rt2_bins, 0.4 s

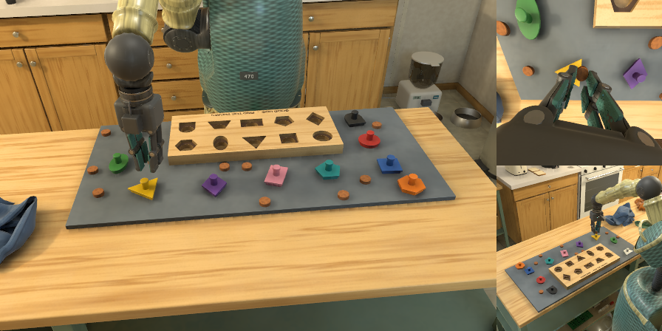R 767 -199 100, 0 -1 -100, 17 98 -1, 19. Base. Camera 1520 51 645, -80 -4 -60, -3 100 -2

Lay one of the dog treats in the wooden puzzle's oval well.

0 73 184 125 128 128 128 214 128 128 128
